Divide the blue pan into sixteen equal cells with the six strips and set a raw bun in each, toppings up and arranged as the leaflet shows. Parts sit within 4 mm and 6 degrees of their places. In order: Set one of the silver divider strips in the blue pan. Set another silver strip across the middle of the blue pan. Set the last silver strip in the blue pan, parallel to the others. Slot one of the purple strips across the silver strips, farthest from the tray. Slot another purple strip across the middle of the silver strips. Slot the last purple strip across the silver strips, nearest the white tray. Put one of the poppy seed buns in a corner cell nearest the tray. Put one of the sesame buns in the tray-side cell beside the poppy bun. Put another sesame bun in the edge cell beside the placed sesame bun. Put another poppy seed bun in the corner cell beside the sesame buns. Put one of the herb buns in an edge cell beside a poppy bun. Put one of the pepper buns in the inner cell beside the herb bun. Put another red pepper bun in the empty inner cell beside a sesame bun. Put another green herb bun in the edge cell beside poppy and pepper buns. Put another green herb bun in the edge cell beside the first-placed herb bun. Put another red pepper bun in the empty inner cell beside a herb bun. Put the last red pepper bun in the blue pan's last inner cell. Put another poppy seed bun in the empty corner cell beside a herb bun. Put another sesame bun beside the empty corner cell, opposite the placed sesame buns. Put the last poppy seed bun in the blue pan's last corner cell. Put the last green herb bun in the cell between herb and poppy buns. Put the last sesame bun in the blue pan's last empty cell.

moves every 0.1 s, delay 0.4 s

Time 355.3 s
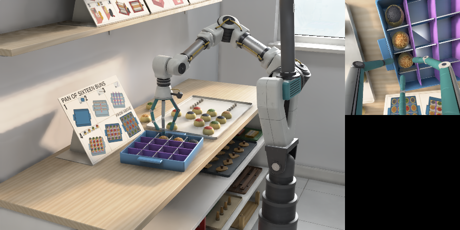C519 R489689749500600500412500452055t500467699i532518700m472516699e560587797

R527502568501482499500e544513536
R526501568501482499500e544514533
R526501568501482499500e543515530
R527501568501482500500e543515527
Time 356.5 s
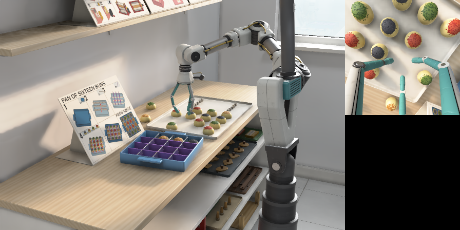C519 R513690813500600499451499413056t500466700i530517700m471517700e601597828

Re502499500
hold
hold
hold
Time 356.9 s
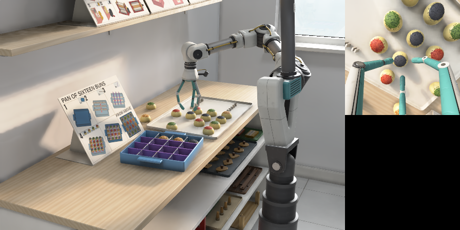C519 R519691829500600499465499406056t500466700i530517700m471517700e610601832

R500502498
R500505498
R501511498
R501514498
R501517498
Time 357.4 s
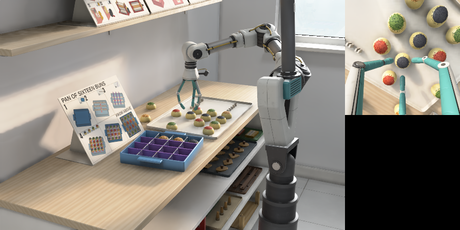C519 R520691832500600500467500406056t500466700i530517700m471517700e610600832

R501516498t500502500i497499500m502499500
R500514499t500505499i495497499m505497499
R500511499t500502500i498499500m502499500
hold
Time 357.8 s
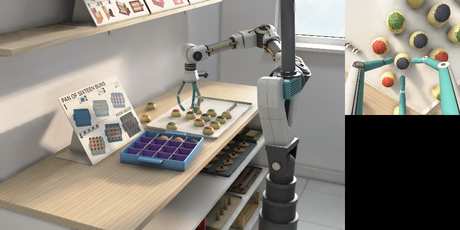C519 R520694831501600500467500406056t500466700i530517700m471517700e610602832

hold
hold
Rt500504500i498498500m502499500
Rt500506500i496497500m504497500
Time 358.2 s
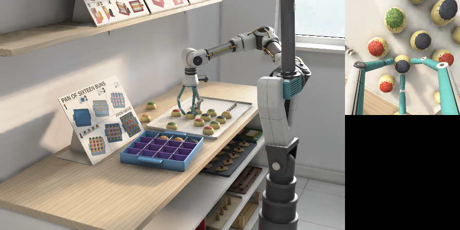C519 R520699831501600500467500406048t500470699i526515699m474515699e609604832

Rt500506500
Rt500500499i499500500m504497500
Rt500504499i496497499m504498499
Rt500509497i490494497m509495497
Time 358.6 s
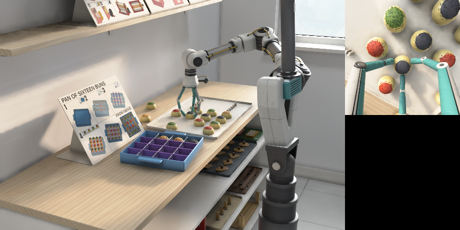C519 R520700831500600500467500406048t500470700i527515700m474515700e609605833

hold
Rt500508498
hold
Ri491494498
hold
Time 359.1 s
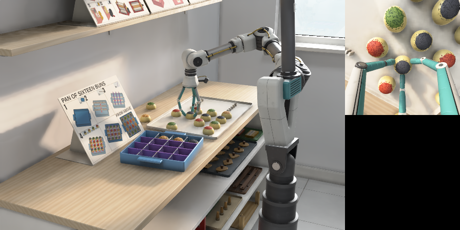C519 R520700831500600500467500406044t500472700i526515700m476514700e609605833

hold
R500492499
R500484498
R499470497e503488497
R497461492500498500500e501483495
R490463481500495500500
R483472468500491500500
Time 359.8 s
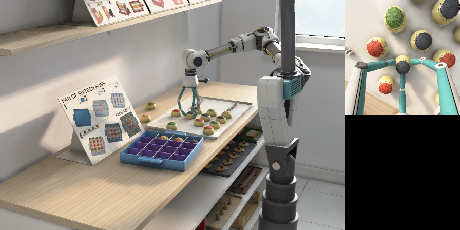C519 R520700831501600500467500406042t500474699i524514699m477514699e609605833

R474485454500488500500
R468492444500485500500e464493488
R465497438500483500500e457492484
R463498435500482500500
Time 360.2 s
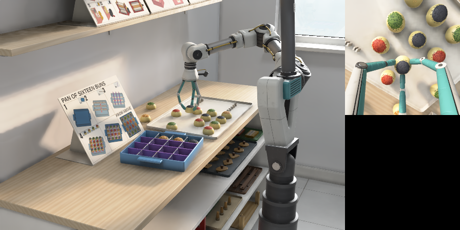C519 R519690830500600500468500405041t500474699i524514699m477514699e609600831

R463499434500482500500
R463499434500482500500e453497477
R463498435500483501500e453499475
R464499435500483501500e454500473
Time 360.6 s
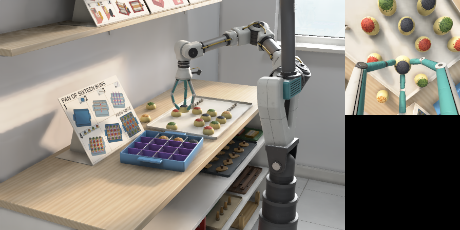C519 R511686817500600500481500402041t500474699i524514699m477514699e599597827

R464499435499483501500i492497498m508495498e452503470
R463499435499482500500e453504467
R463499435499482500500e453504463
R464499435500482501500
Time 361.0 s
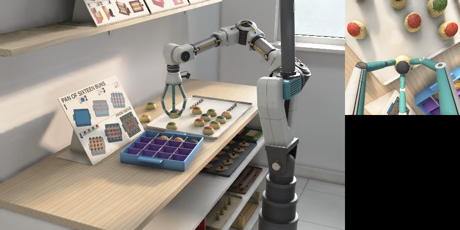C519 R497686793501600501503501400041t500474699i524513699m477514699e583595820

R466498439500483501500
R469499444500485501500t500505500i492496498m509495498
R476499456500488501500
R483499469500492501500e480506478
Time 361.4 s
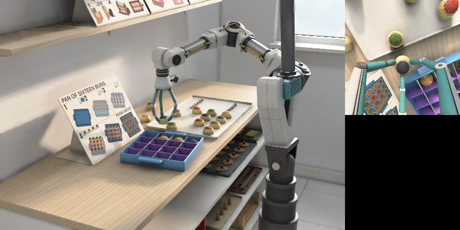C519 R487686775501600500520500402040t500475699i524514699m477513699e567595809

R492499483e490502488
R497498492
hold
hold
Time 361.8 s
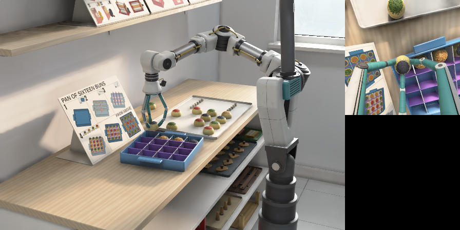C519 R474686754500600500540500408040t500475700i523514699m477513699e554598797

hold
R500502498
R500505498
R499511497
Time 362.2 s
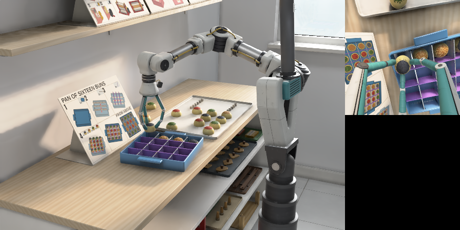C519 R472686750500600500543500410040t500474700i523514699m477513699e552598794

R499515496
R499516497
R499516497
R500513498
R501510498t500503499i495498499m505497499
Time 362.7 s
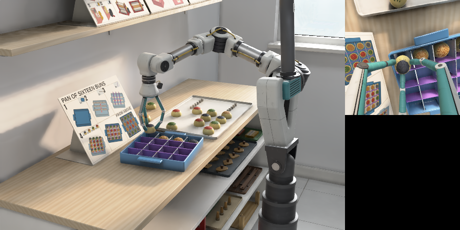C519 R472688750500600500543500410040t500474700i523514699m477513699e552599794

Rt500501500i498499500m502499500
R500500499t500499500i501500500m499500500
R500498499t500499500i501501500m499501500
Rt500498500i502501500m498501500
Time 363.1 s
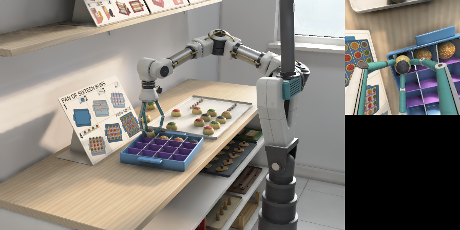C519 R471693750500600500543500410040t500474700i523514699m477513699e550602794

Rt500496500m497502500
hold
hold
hold
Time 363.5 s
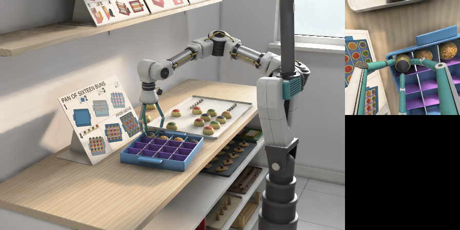C519 R471695750499600500543500410041t500474700i524514699m477513699e550603794

R501493499t500496500i504502500m494504501e500496499
R502486501500502500500m492504501e503492500
R507481509500506500500m492504501e510488507
R513482519500512500500m498501500e516488515
R518488530500518499500i501500500m501499500e519490520
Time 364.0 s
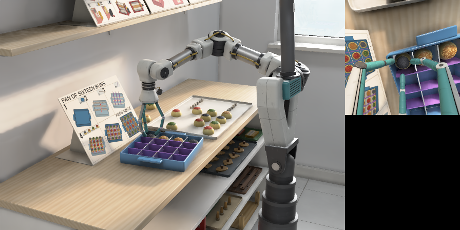C519 R471694750499600500543500410046t500470700i525515699m476514699e550603794

R521494536500522499500m502499500e523492524
R523499539500524499500e525493525
R524502540500525500500
R524502540500525500500
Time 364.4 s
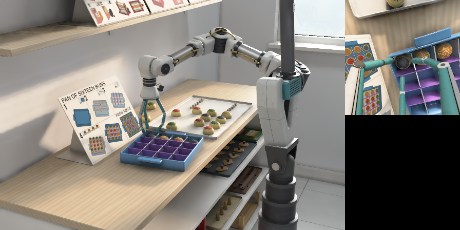C519 R472690751499600500540500408057t500466700i529517699m468518700e553599796

R525502540500525500500
R524502540500525499500e528497523
R524502540500525499500e528496521
R523502539501525499500
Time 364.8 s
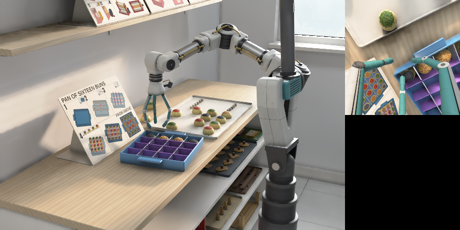C519 R480689765500600500513500401056t500466700i530517699m469517700e561596804

R523502537501524500500
R519502531501520500500
R515501523500515500500
R509500512
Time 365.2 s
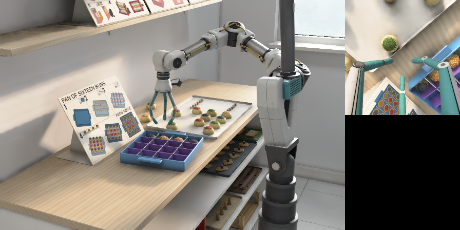C519 R488690778500600500485499401056t500466700i530517699m470517700e571595812

R504499505
hold
hold
hold
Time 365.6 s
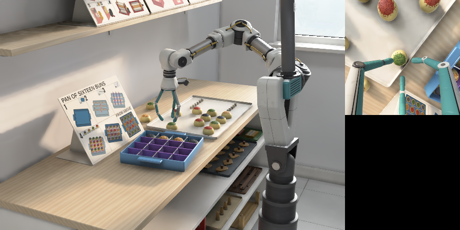C519 R494691789500600500462500408056t500466700i530517699m470517700e579594817

R501501499
R501505499
R502510499
R502515499e498506501
R502517499
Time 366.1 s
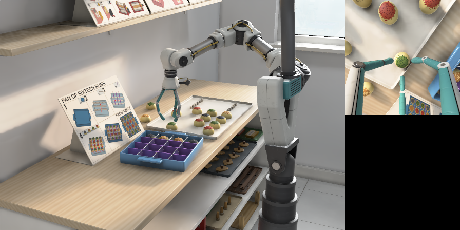C519 R495691791500600500459500409056t500466700i530517699m470517700e580594818

R501517499t500502500i498499500m503498500
R501514499t500505499i494497499m507496498
R501511499t500502500i498499500m502499500
hold
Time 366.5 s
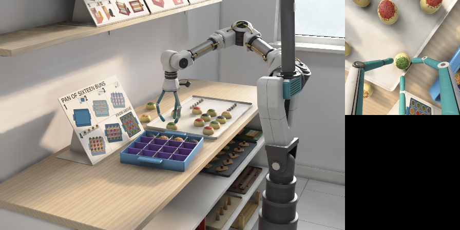C519 R496694791500600500459500409056t500466700i530517699m470517700e580596819

hold
R500500498
Rt500503500i498499500m503498500
Rt500506500i496497500m505497500
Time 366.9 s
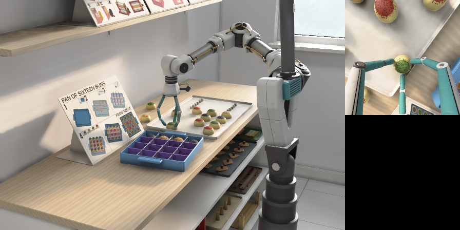C519 R496699791500600500459500409047t500469699i526515699m474515699e579598819

hold
Rt500501500i500499500m505497500
Rt500505498i495497498m506497498
Rt500508497i490494497m510494496
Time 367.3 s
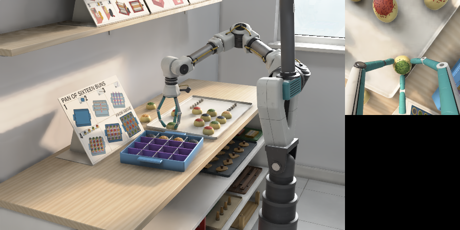C519 R496700791500600500459500409048t500470700i526515699m474515700e579598819

Rm509495497
hold
Rt500507499
hold
Rm508494498
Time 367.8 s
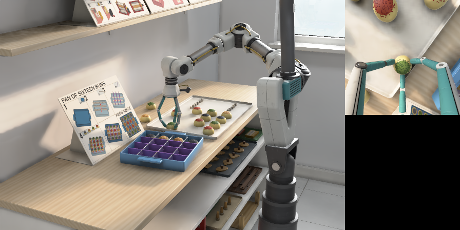C519 R496700791500600500459500409044t500472699i525515699m477514700e579598819

hold
hold
R500493499
R500485499
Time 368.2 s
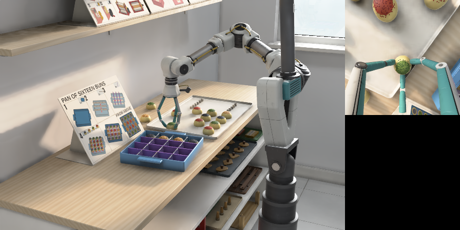C519 R496700791500600500459500409042t500473699i525514699m477514699e579598819

R501472497
R502463494e505483496
R504464483500501500500
R507470471500502500500
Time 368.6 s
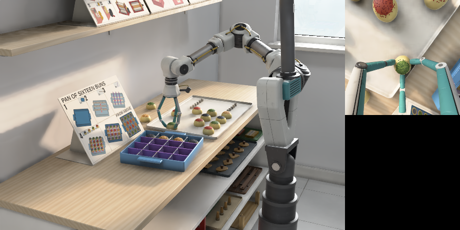C519 R496700791500600500459500409042t500473699i524514699m477513699e579598819

R511483454500503499500i492497499m509495498
R514491444501504499500
R516496435500505499500e487485483
R516498432500505500500e485485481
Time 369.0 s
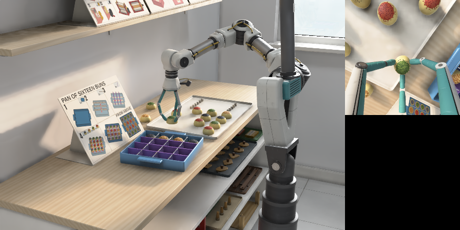C519 R496690790500600500459500409041t500473699i524514699m477513699e581593818

R517499431500505500500e483484478
R517500432500504500500e481487477
R517499431500504500500e480487475
R517499431499505500500e479488473
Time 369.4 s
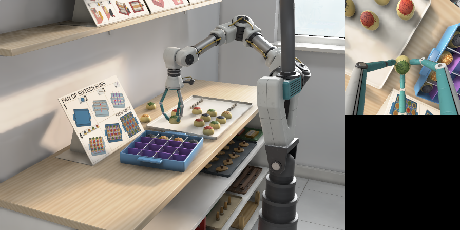C519 R500686774500600500455501411041t500474699i523514699m477513700e578588814

R517499431499505500500e478488470
R517499432499505500500e477489467
R516499436500504500500e478490467
R514499443500504500500e480492468
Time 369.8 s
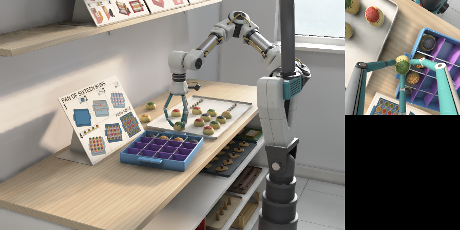C519 R505686752500600501450501413040t500474699i523514699m477513700e572583806

R511499456e485494474
R508499469499502500500
R505499482
hold
